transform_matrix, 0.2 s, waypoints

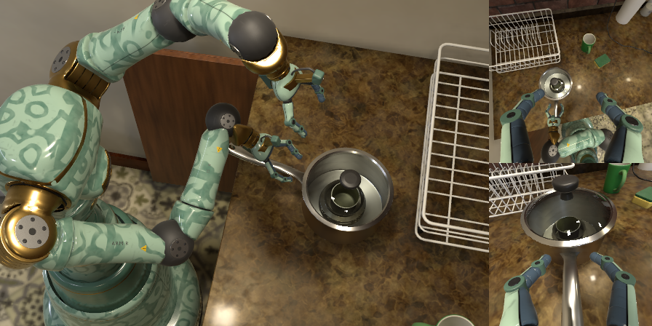R 464 115 1009, 83 -16 -53, -19 -98 0, 42, tips 0 -27 97, 0 26 97. L 487 47 1343, 56 -15 -81, -26 -97 0, 56, tips 0 34 96, 0 -33 97. Camera 503 -511 2308, -9 43 -90, 98 20 -1
right matrix: 0.521 -0.188 0.833 0.464 -0.103 -0.982 -0.158 0.115 0.847 -0.003 -0.531 1.009; gripper: 0.042; thumb: 0.000 -0.027 0.097; index: 0.000 0.026 0.097
left matrix: 0.787 -0.258 0.561 0.487 -0.210 -0.966 -0.150 0.047 0.581 0.000 -0.814 1.343; gripper: 0.056; thumb: 0.000 0.034 0.096; index: 0.000 -0.033 0.097

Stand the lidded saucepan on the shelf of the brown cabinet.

right matrix: 0.519 -0.183 0.835 0.462 -0.103 -0.983 -0.151 0.115 0.849 -0.008 -0.529 0.977; index: 0.000 0.027 0.097
left matrix: 0.787 -0.258 0.561 0.488 -0.210 -0.966 -0.150 0.047 0.581 0.000 -0.814 1.344
